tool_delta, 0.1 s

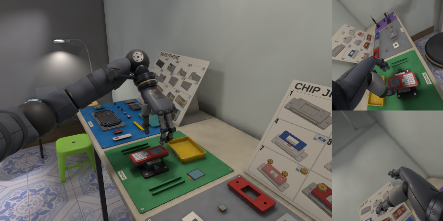R 229 122 -6, 25 -9 96, 87 -41 -27, 96, tips 15 -12 123, 21 106 124, 4 106 125, -13 107 122, -28 104 102. L -29 300 546, -4 100 -3, -71 -1 70, 57, tips 15 -11 124, 24 -83 125, 6 -83 125, -10 -40 66, -21 -39 60. Camera 406, 0 38 93, 100 -1 0

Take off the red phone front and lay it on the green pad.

R500500500 L511508523500496521501t500500500i500500500m500500500r500500500l501500499
